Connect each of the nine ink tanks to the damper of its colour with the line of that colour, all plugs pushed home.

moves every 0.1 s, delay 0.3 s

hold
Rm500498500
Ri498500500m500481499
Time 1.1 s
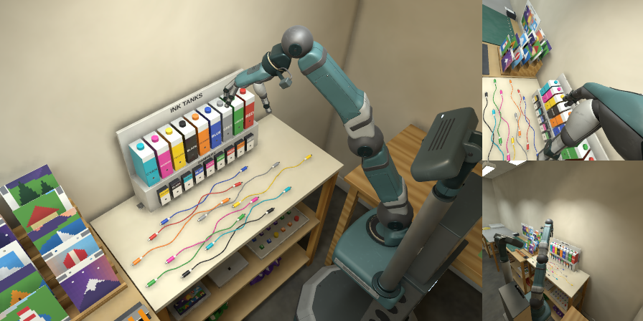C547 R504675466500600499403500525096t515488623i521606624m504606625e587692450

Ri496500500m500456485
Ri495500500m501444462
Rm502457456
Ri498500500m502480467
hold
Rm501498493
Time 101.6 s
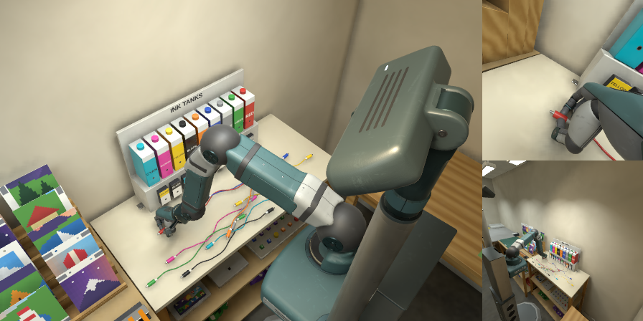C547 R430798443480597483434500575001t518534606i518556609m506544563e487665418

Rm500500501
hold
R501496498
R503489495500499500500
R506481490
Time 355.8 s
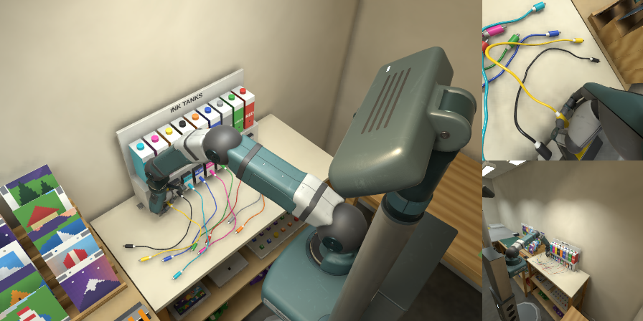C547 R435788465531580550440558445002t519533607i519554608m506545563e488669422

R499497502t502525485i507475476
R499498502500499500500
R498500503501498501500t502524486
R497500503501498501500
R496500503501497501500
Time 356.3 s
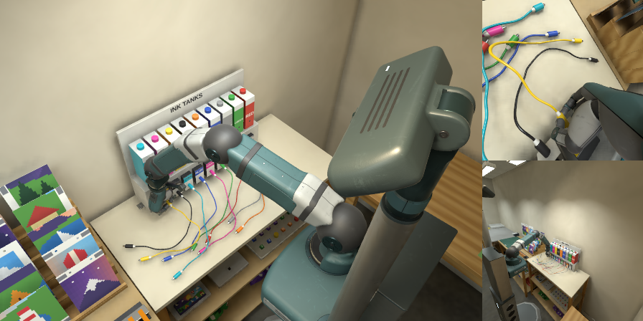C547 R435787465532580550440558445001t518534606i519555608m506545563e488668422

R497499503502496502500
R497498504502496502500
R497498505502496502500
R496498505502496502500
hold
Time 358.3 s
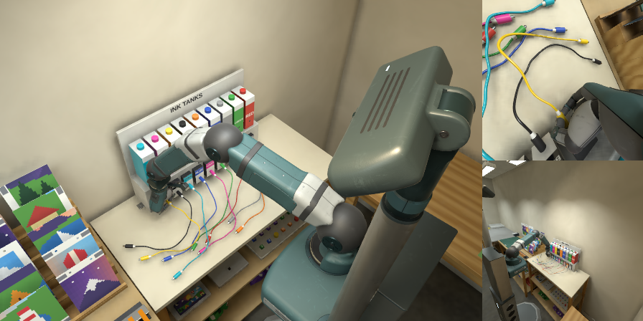C547 R434788467523579556445559441001t519534606i519555608m506545563e488667422

R504501496500502501500t501495501i500504500
R506500494501504503500
R506499493501504504500t500497500
R505498493501504504500t499501499i499504500m500499504
R503499496t499503499m500498507
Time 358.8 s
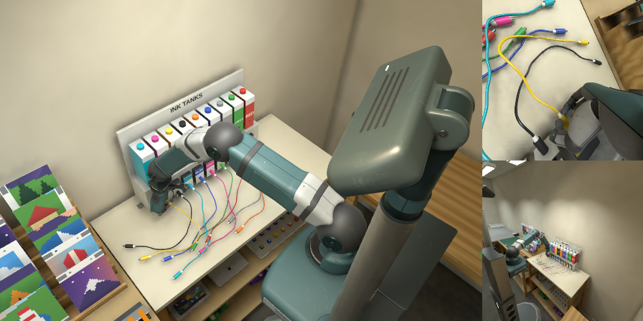C547 R435788466524579556443558442007t519530607i519558608m506545563e488666422

Rm500498508
R500500500t499502500m500500506
Rm500501505
Rt500505500i501495500
Rt500505500
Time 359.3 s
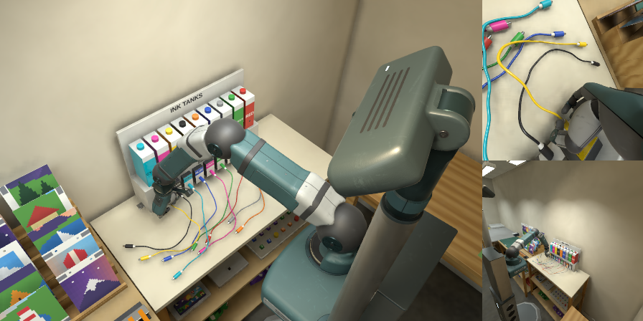C547 R437787463523579556438556446007t518531606i518563608m506543570e489662421

Ri501495500m500500501
Ri501495500
Rt500496500i501495500
Ri500495500
Ri500495499
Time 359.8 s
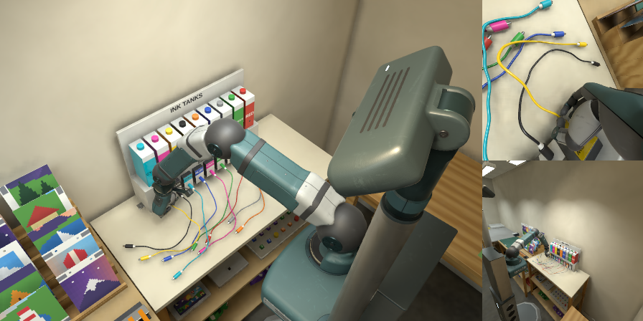C547 R437787463523579556438556446000t518536606i519558608m506544574e489662421

Ri500495499
Ri501495499
Rt500502499i500499499
Rt500505498i501497497m500500498
Rt500509497i501494496m500500497
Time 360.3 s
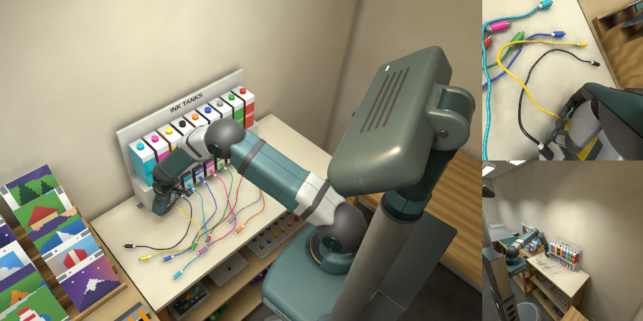C547 R437788463523579556438556446001t518532606i519551608m506544574e489662421

Rt500506498i501495497
Rm500500497
Rm500500497
Rt500505498m500500497
Rm500500497
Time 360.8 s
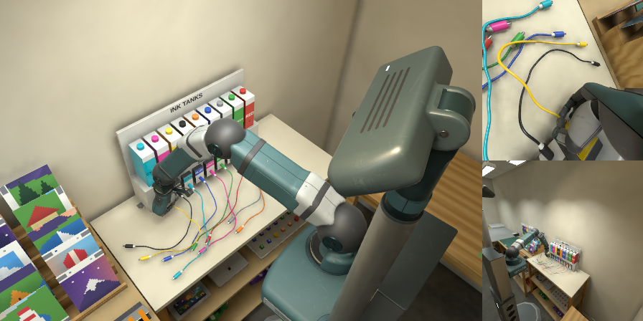C547 R437788463523579556438556446000t518535606i519550608m507544572e489662421

hold
Rm500500497
R500500501
Rm500500497
Ri501494496
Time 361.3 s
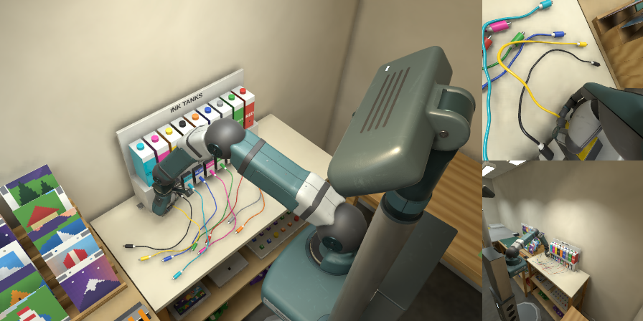C547 R437787463523579556438556446000t518535606i520550608m507544567e489662421

Rt500506498i501493496m500501498
Rt501507497
Rt501508497i502492495m500501499
R499500501t501510495i501490493
Rt500507497i500493495m500500501
R497499503t500506498i501494496m500499503
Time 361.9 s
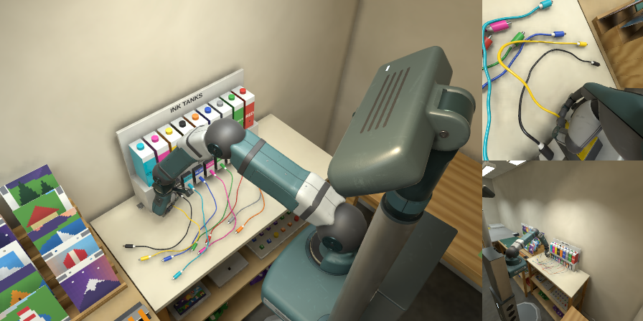C547 R437787463523579556438556446000t518535606i521550608m507545563e489662421

R496499504t500504499i501495497m500499504
R495499505m500499504
R495499506m500500504
R493499507t499504498
R492499509
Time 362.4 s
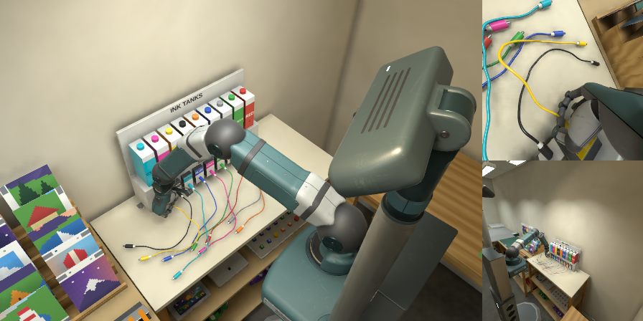C547 R437787464523579556438556446000t519536606i523549608m507544566e489663421

R493499509t499506497i500493495
R492498509
Rt498507497i499491495m500500499
R492499508
Rt497508497i498491495
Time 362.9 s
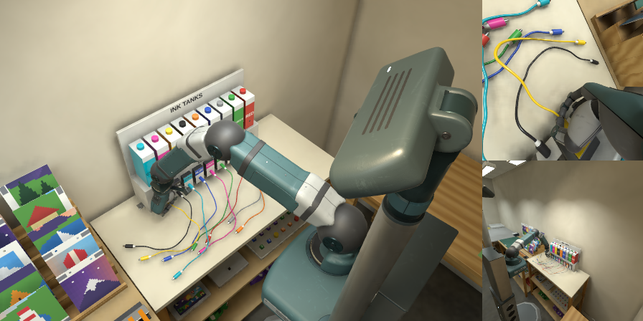C547 R436787465523579556438557446000t520535606i521551608m507544569e489664421

Rt498508496i499490494m500500499
hold
Rt499509495i501488493m500500498
hold
Rt500511495
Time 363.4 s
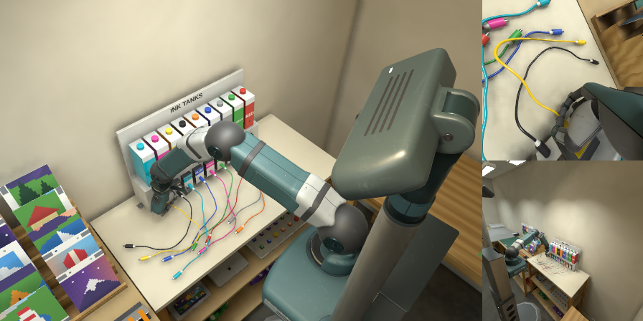C547 R436787465524579556438557445000t520536606i520552608m507544568e489664421

Rt499512495i502487492m500500499
R495498507t499510495i501489493
R500499501t498502499i500499497m500500503
R503499499t498494500i499511499m500500506
R503500499t498491502i498515500m500500506
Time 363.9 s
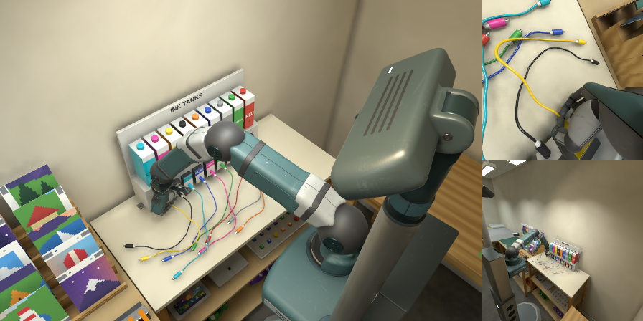C547 R436787464523579556438557445000t520535606i520552608m507544566e489664421

Rt499490503i498515501m500500505
R500500499t499495501i498508501
R499496496t500499499i499502500
R498488492
R498481487500502502500
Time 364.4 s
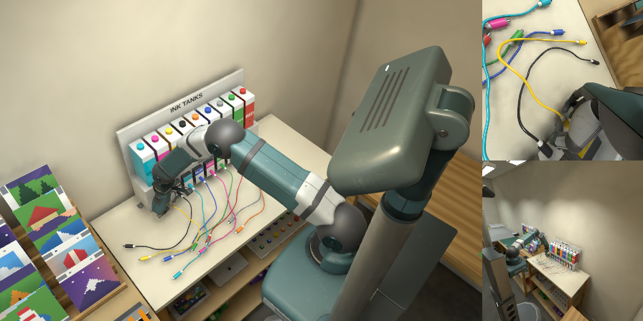C547 R436787464523579556438556446014t517527608i518567608m507544573e489663421

R499479482499505503500
R500481478499508504500
R501487477498512505500
R503492479497514506500
R504495480497515506500
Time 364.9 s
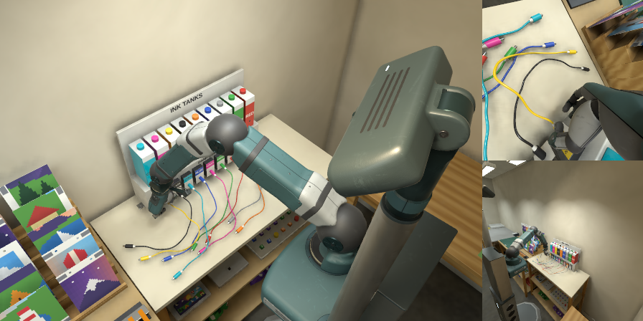C547 R436779457523581555433554449014t518527606i517567608m507544574e490656417

R505497481497515506500
R505499481497514506500
R505500482497514507500
R505501482496515507500
R505502483496515507500
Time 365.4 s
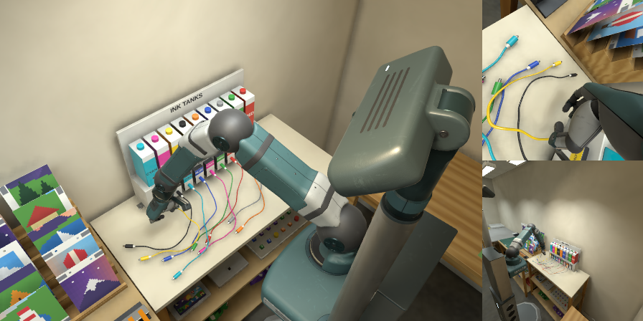C547 R438776446527586544416543467014t518527606i517567608m507544574e493647412

R506503483495515507500
R506502482495514507500
R506502483495514507500
R506504483495514507500
R506504483494514507500
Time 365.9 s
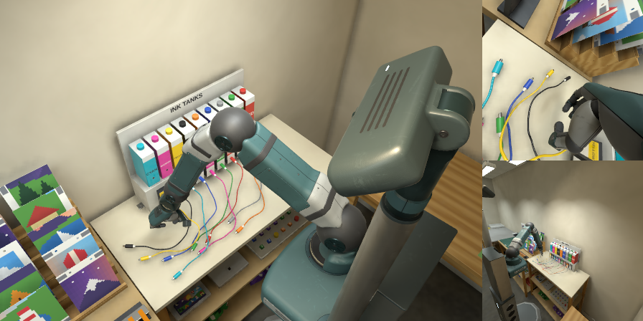C547 R441777436525592530405529490014t518527606i517567608m507544574e494643408

R506504483494514507500
R506504484494513507500
R506504484494513507500
R506505484493514507500
R506505483493513508500
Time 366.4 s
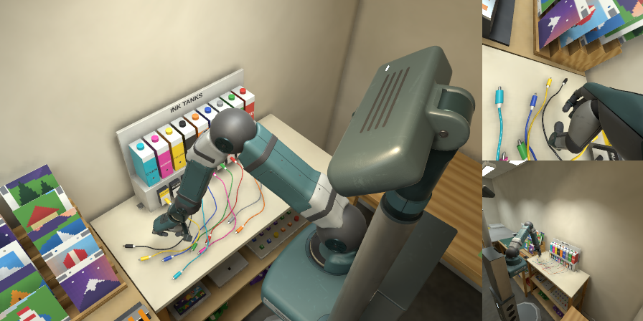C547 R444779426518597514402516513014t518527606i517567608m507544574e494642405

R507505483493513508500
R507506484492513507500
R507507484492512507500
R506507483492512508500
R506508483492512508500
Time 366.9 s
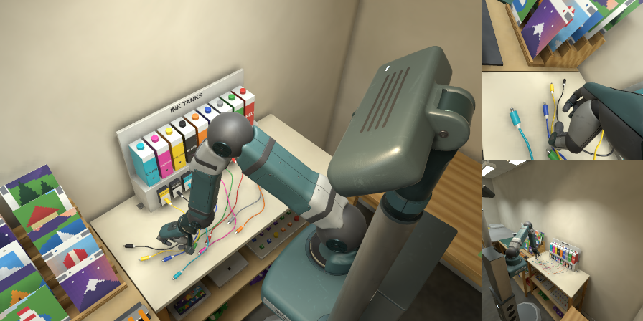C547 R447782417505600498407506536014t518527606i517567608m507544574e492642403

R506509484492511507500
R506510485492510507500
R505511487492509506500
R504511490494507504500
R503511493496504503500
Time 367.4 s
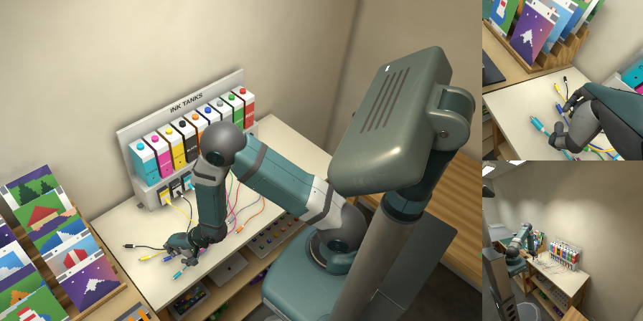C547 R449786407489598483417500556014t518527606i517567608m507544574e488647401

R502510496498502502500
R500506498
R500503499
hold
hold
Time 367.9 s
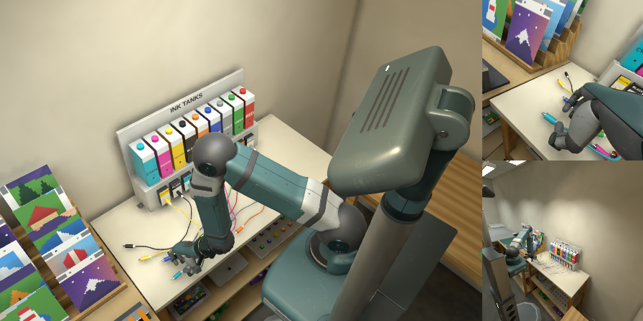C547 R451792403481595476422500563014t518527606i517567608m507544574e484654400

hold
R498506499
R496513497500499500500
R495514496
R496512496500499500500
R497509496500499500500
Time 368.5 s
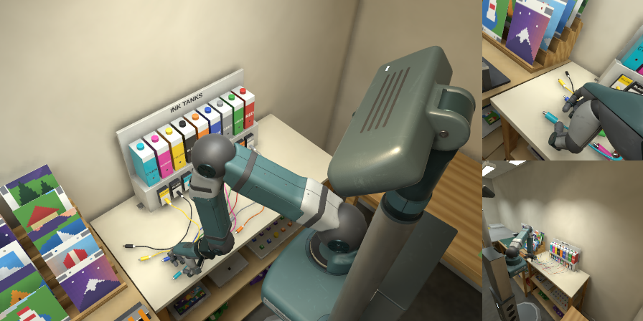C547 R450793403481595476422500563014t518527606i517567608m507544574e483656400

R498506497
R498504499
hold
hold
Rt500504501i500496501
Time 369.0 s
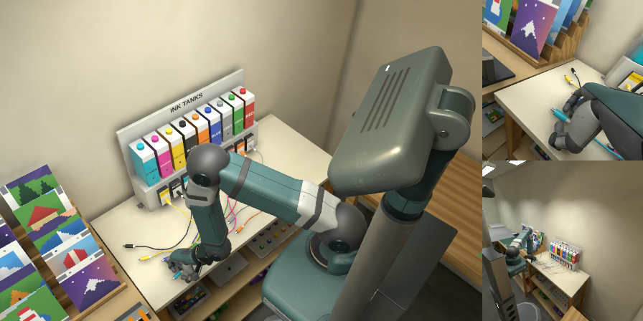C547 R448799401481595476421500561014t517527606i517567607m507544574e480662399

hold
Ri500495501
Rt500503500i501495500
Ri501495500
Rt500503500i501495500
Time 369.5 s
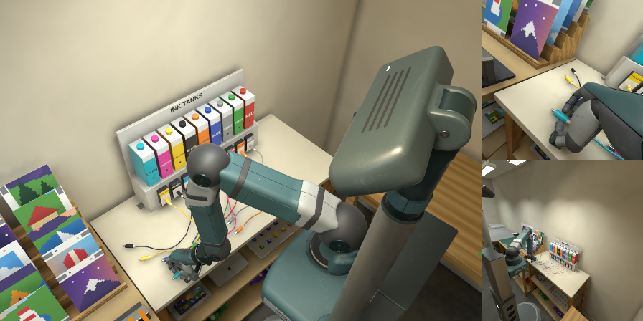C547 R448799401481595475421500561010t518529606i518564608m507544574e480662399

Rt499497501i500496501
Ri500496501
Rt500499500i499500500
Rt500505499i500497498m500500499
R502503499t501510496i502493495m500500497
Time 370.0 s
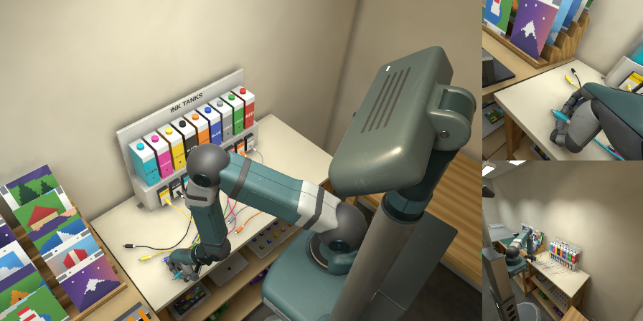C547 R448799401481595476421500561005t518531606i519558608m507544574e480662399

Rt501513495i502490494
Rm500500497
Ri502489495m500500497
Rm500500497
R500502500500500500500m500500497
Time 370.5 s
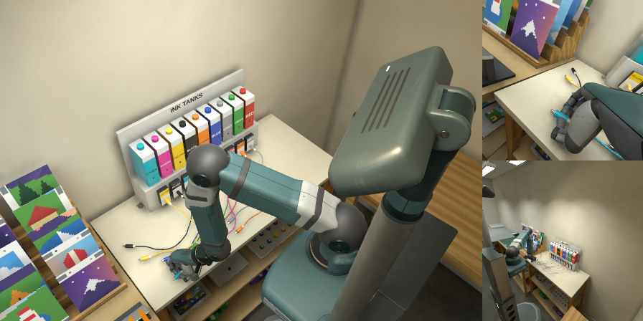C547 R448799401481595476421500561001t518534604i519556606m507544571e480662399

Rt500510496m500500497
hold
R500502500m500500497
hold
hold
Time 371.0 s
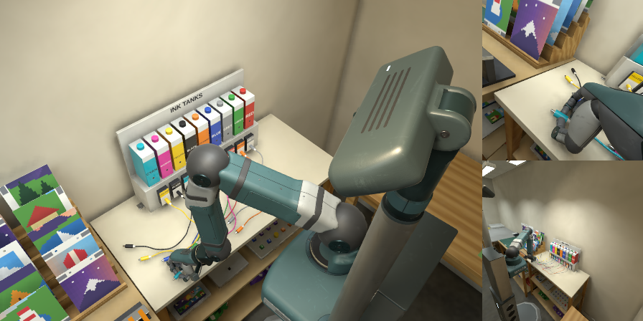C547 R448799401481595476421500561000t518535605i519556607m507544567e480662399

Rt501510495m500501498
hold
R500500500
R500497500
R500493500
R500489500t500507497i501492496
R500486500t500503499i501495498
R500484500t500503498
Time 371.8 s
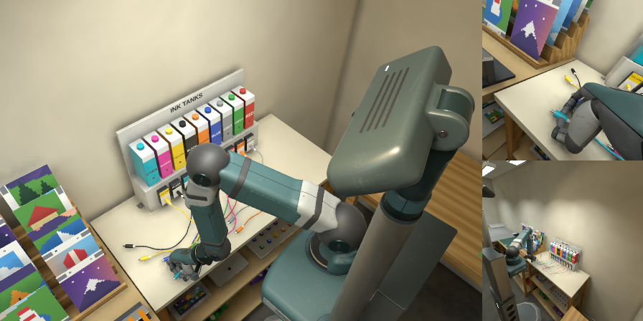C547 R448798401481595476421500561001t518535605i519556607m507545563e480662399

R500485500i501495497
R501488499
hold
R500498500
hold
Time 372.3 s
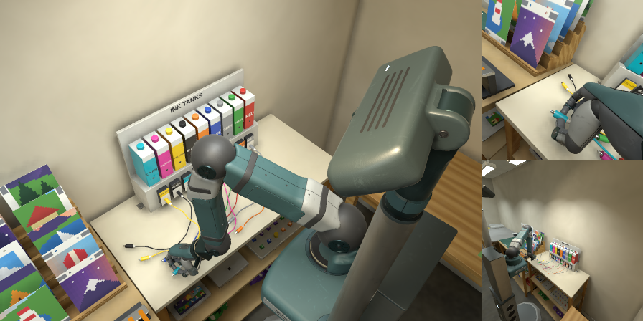C547 R448791401481595476421500561002t518534606i519557608m507545563e483654398

hold
R500496501499501500500
R499493503498502500500
R500491506497505499500
R500489509495508499500
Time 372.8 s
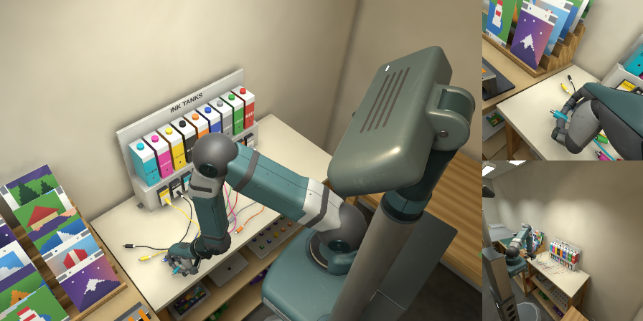C547 R448790400481595476421500561002t518534606i519557608m507545563e484652398

R499489512493511499500
R499489514491513498500
R499489515491514498500
R499490516491515499500
R499491516491515499500
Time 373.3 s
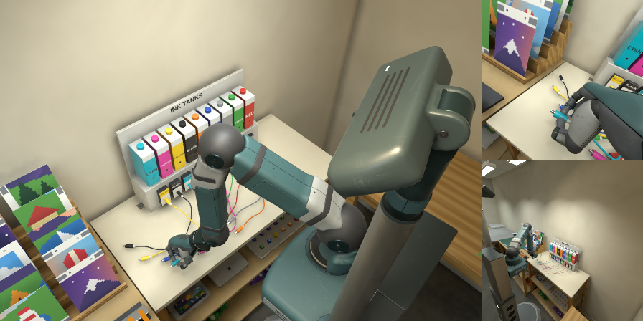C547 R447784405478593469431508572002t518534606i519557608m507545563e488647400

R499490516492515498500
R500490516492514498500
R499491517492515499500
R499492516492515499500
R499491516492515499500
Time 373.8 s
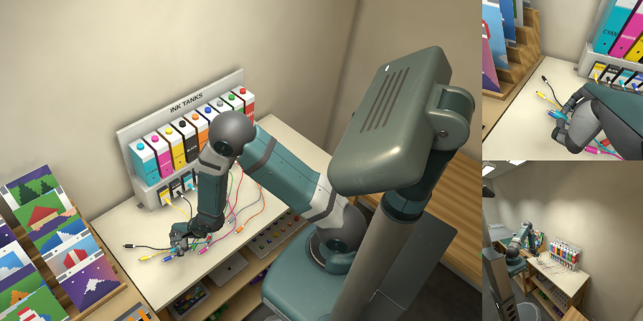C547 R446778412471587461454523586002t518534606i519557608m507545563e493641403

R499491517492515498500
R499491517492515498500
R499491517493516499500
R499491516493516499500
R499491517493515499500
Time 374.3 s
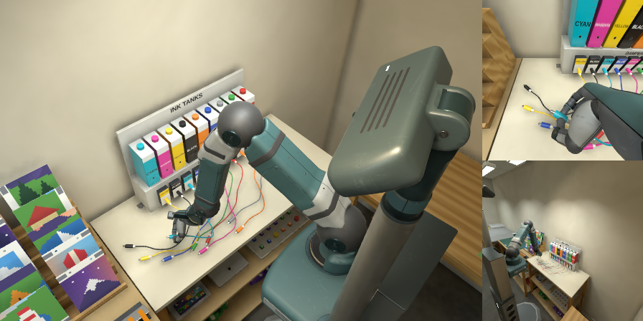C547 R445773421461582457480538590002t518534606i519557608m507545563e498637406

R499492517493515499500
R498492517493516499500
R498492517493516498500
R498491517493516498500
R498491518494516499500
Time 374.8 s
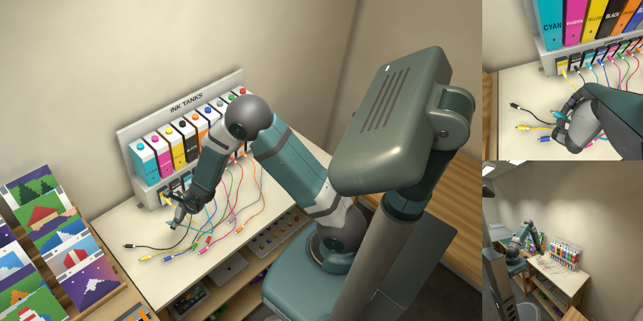C547 R444768430450576460507550586002t518534606i519557608m507545563e502634408

R497492518494515499500
R497492518494515498500
R496492518494516498500
R496492519494516498500
R495494520495515498500t500505497i501493496
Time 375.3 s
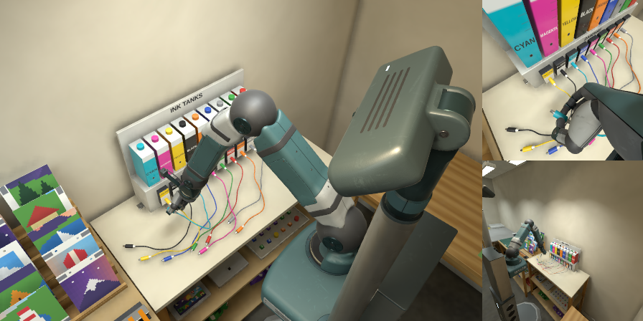C547 R442763439441573467533560573002t518534606i519557608m507545563e505633410

R493495520496514499500t500504498i501494497
R492496519497512499500
R492498517498508499500t500505497i501493496
R492500514499505499500t500503498i501495497
R493501510499503500500
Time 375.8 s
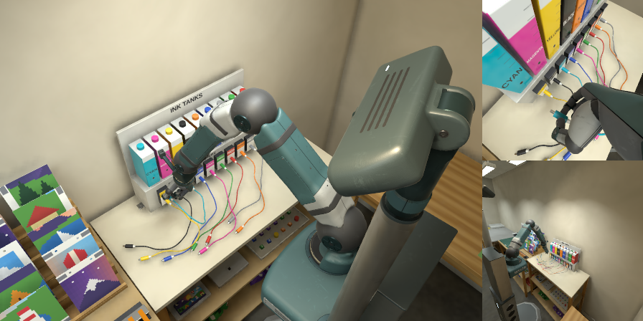C547 R439760450434572477553566554002t518534606i519557607m507545563e505634413

R496501505
hold
hold
hold
hold
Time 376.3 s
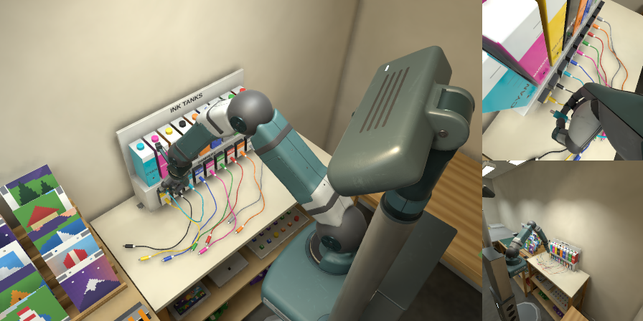C547 R436760455433572480557566548002t518534606i519557607m507545563e503637415

R495500507499500499500
R490501514499501498500
R488502516
R488501515
R489500513
R491500511
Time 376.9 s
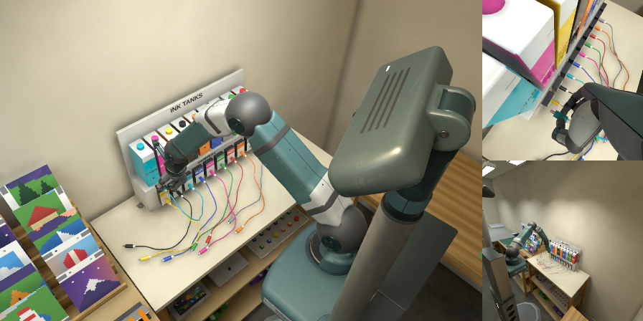C547 R433760459434573480558566547002t518534606i519557607m507545563e502640417

R493501509
R495500506
R497499503
R498498502t501504498i501494497
R498497502t501505497i501493496
